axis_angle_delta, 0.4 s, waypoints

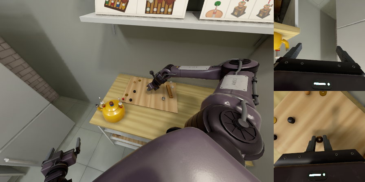R 506 -458 57, 44 1 -90, 0 -100 -1, 22. L 427 201 85, 88 -9 -47, 16 98 9, 110. Base. Head -35 48. Camera 118 -48 647, 55 -38 -74, -57 -82 0

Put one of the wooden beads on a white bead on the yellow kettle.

right position: 0.5 13.0 9.7; rotation: -0.71 0.62 -0.34 0.2; gripper: 0.0
left position: 0.0 0.1 0.0; rotation: -0.98 0.18 -0.01 0.1
base: 0.0 0.0 0.0
head: 0.1 0.0
